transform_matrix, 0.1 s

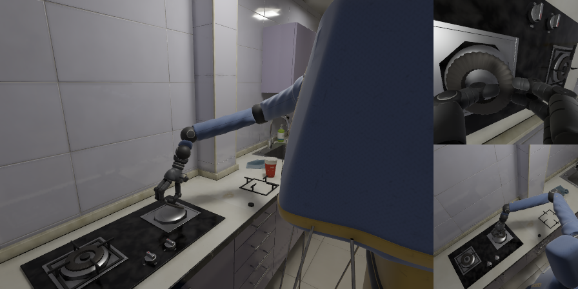R 766 -161 81, 11 49 -86, 17 85 50, 21, tips 0 -23 158, 15 20 161, -15 21 161. Base. Camera 72 657 637, 43 -87 -25, -90 -44 -1
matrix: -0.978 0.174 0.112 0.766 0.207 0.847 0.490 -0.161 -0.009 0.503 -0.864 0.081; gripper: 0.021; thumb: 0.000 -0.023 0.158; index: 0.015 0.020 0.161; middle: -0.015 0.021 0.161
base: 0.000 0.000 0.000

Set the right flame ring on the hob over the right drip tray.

matrix: -0.978 0.189 0.082 0.768 0.206 0.919 0.337 -0.151 -0.012 0.346 -0.938 0.066; gripper: 0.006; thumb: 0.000 -0.006 0.146; index: 0.015 0.006 0.154; middle: -0.015 0.008 0.154
